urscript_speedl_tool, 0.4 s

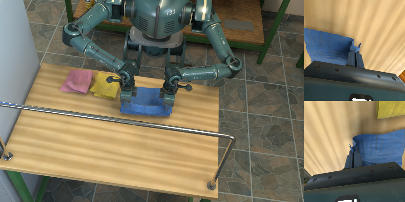R -26 1333 1002, 0 100 -9, 10 9 99, 2. L 166 1333 993, -1 100 -8, -11 -9 -99, 2. Base. Camera 2210, 6 79 61, 100 -7 0

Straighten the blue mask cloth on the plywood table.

speedl(in_tool([0.003, 0.072, -0.013, 0.07, 0.00, 0.00]), a=5) # right
rq_move(255) # right
speedl(in_tool([-0.005, -0.078, -0.014, -0.09, 0.00, 0.00]), a=5) # left
rq_move(255) # left
set_base([0.000, 0.000, 0.000])
